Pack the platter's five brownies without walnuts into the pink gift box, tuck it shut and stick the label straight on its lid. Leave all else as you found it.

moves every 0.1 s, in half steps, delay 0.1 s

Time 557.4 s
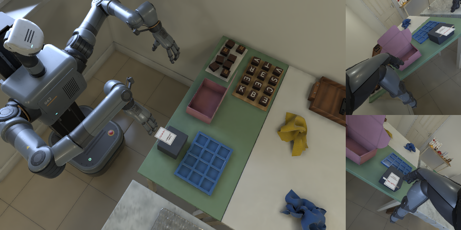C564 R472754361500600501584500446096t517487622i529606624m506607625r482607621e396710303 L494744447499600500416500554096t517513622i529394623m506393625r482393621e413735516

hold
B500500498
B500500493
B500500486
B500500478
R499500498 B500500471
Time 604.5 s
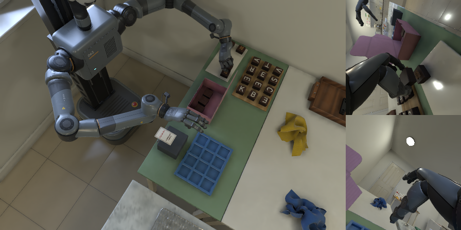C564 R528741349574551456543414474096t517487622i529606623m506607625r482607621e397737345 L585778454557579477537501593025t517483623i526428625m506456568r487459561e502743544

L456482409498502501500t500494500i499506499m500500499r500499499
L453486410
L453488412499502498500
L451492412
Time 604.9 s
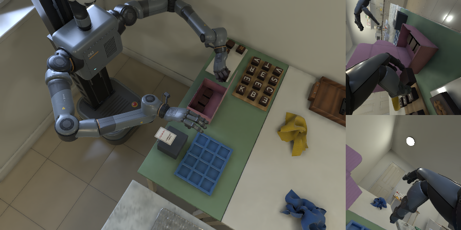C564 R528741349574551456543414474096t517487622i529606623m506607625r482607621e397737345 L575775435557579476538501593024t516482623i526428625m506456567r487458560e506745538

L451496412498502501500
L461498416
L472496421498502501500
L485496450
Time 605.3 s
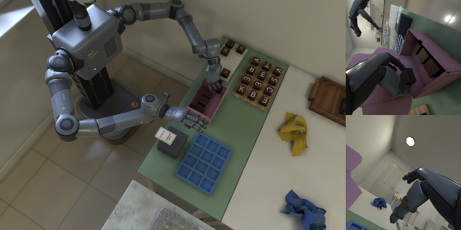C564 R528741349574551456543414474096t517487622i529606623m506607625r482607621e397737345 L567774416556579475539501592023t516482623i526428625m506456567r487458560e511750527

L495498483
hold
hold
R501500502
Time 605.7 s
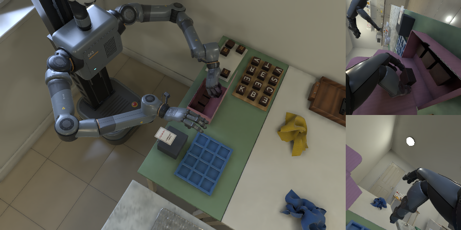C564 R528741350574551456543414474096t517487622i529606623m506607625r482607621e397737345 L566774414556579475539501592023t516482623i526429625m506456567r487458560e511751525

R500500500
L500504500
L509524502
L516548504501498502500
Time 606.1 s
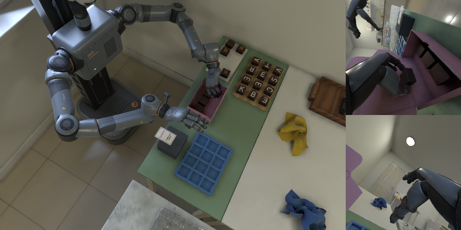C564 R528741350574551456543414474096t517487622i529606623m506607625r482607621e397737345 L567776414557578475539501592023t516482623i526429625m506456567r487458560e511751525

R499500498 L514568504
L506574500
L502562499
L500538500
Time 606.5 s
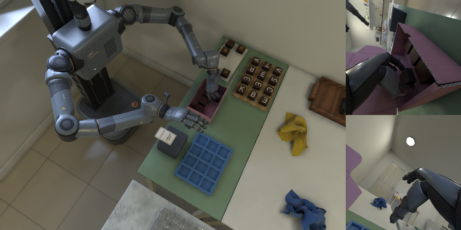C564 R528741349574551456543414474096t517487622i529606623m506607625r482607621e397737345 L569791414556579475539501592023t516482623i526429625m506456567r487458560e510757524

L498522501
L498512501t502495500
hold
hold
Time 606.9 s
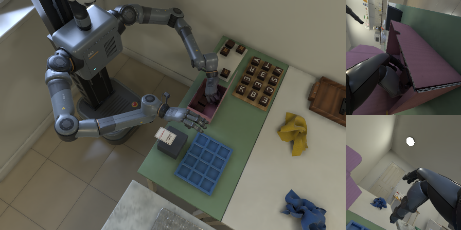C564 R528741349574551456543414474096t517487622i529606623m506607625r482607621e397737345 L569794414556579475539501592023t517482624i526429625m506456567r487458560e509758524

hold
hold
L500496500t501496499i500504499
L500492500t500499500i500501500
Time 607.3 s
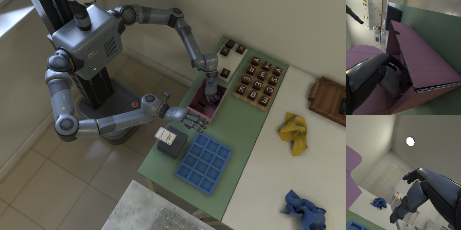C564 R528741349574551456543414474096t517487622i529606623m506607625r482607621e397737345 L569794414556579475539501592023t517482624i526429625m506456567r487458560e509758524

L500482500t500501500i500499500
L500470500t500501500i500499500
L495450504500498500500t500502500i500498500
L486436508500494500500t500503500i500498500
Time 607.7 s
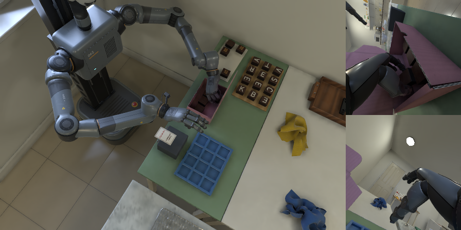C564 R528741349574551456543414474096t517487622i529606623m506607625r482607621e397737345 L569788414556579476538502592026t517483624i526427625m506456567r487458560e510756525

L466446527498482501500t500505500i501494500m500500501r500500501
L457464546496472501500t500508500i501490500m500500504r500501504e479476563
R501500504 L482464559494468502500t500505500i501492500m500500506r500501505
L517458566494466502500m500500505r500501505
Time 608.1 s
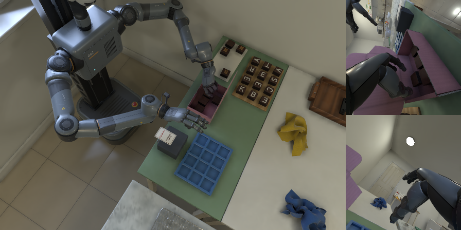C564 R528741350574551457543414474096t517487622i529606623m506607625r482607621e397737345 L563777423560578484520504598037t517490624i527418625m506456571r487459563e506750536

R500500500 L538472572496464501500m500500504
R499500496 L544490577496464501500
L543500583496466501500r500500501
L542504586496466501500
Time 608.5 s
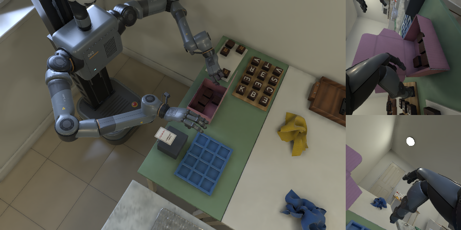C564 R528741349574551457543414474096t517487622i529606623m506607625r482607621e397737345 L572773441562579497494508599038t517491624i527417625m506456575r487459566e501746545

L538508585496466501500
L534512586498466499500
L530514587498464499500e470484534
L530512587496466501500e473486529
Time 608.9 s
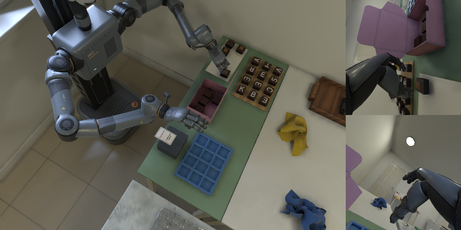C564 R528741349574551457543414474096t517487622i529606623m506607625r482607621e397737345 L580776460561579511468512594038t517491624i527417625m506456575r487459566e495742553

L530512587496466501500
L530514589496466501500
L530514587496466501500
L530512587498466501500
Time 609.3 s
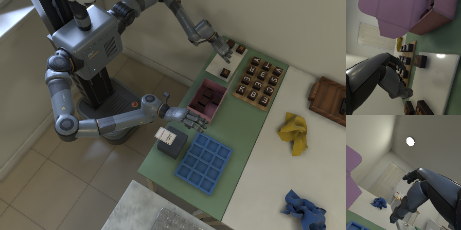C564 R528741349574551457543414474096t517487622i529606623m506607625r482607621e397737345 L586778479556580522446515583038t517491624i527417625m506456575r487459566e489744559

L530512589498464501500
L530514587496466499500
L530514587496466499500
L528514588498466501500e491510505
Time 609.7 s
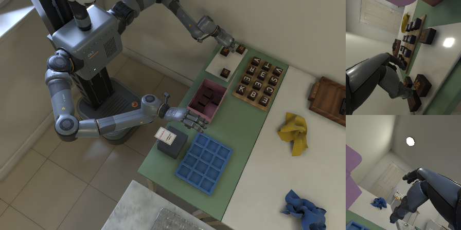C564 R528741349574551457543414474096t517487622i529606623m506607625r482607621e397737345 L593781499548581533426517565038t517491624i527417625m506456575r487459566e485749561

L529512585498466501500e496508501
L527512578496470501500e496508501
L517508549498480501500
L506502519
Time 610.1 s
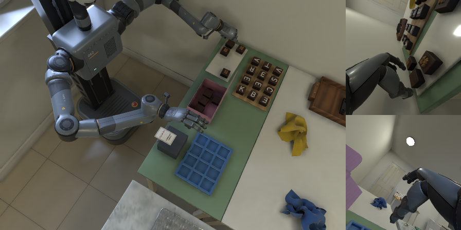C564 R528741349574551456543414474096t517487622i529606623m506607625r482607621e397737345 L598784515540582540414518548038t517491624i527417625m506456575r487459566e485750561

hold
hold
hold
hold
L504506493499500498500
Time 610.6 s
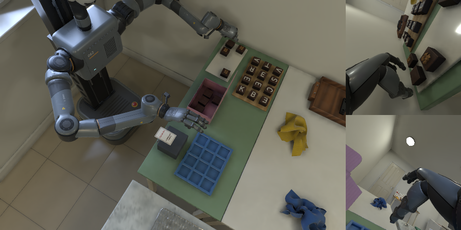C564 R528741349574551456543414474096t517487622i529606623m506607625r482607621e397737345 L598783515540582541414518548038t517491624i527417625m506456575r487459566e485750561

L508512485499502498500
L507520488499502498500
L501524496
L500526500
